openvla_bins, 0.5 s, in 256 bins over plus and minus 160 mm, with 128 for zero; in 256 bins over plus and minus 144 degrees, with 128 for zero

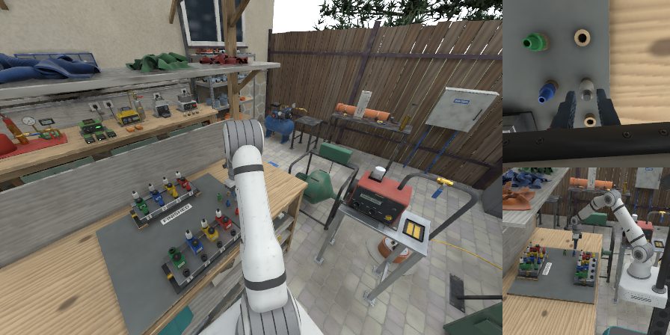R -81 146 923, 0 81 58, 69 -42 59, 29. Base. Camera 728, 0 -81 -58

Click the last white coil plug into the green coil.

128 128 128 128 128 128 0 128 128 128
